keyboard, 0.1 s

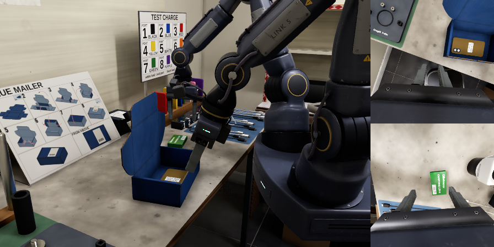R -8 352 1097, 0 100 -1, -97 0 24, 80. L 20 308 620, -33 94 7, 22 0 98, 28. Base. Camera 469, 0 33 95, 100 -1 0

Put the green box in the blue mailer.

R> a3 f18 w4
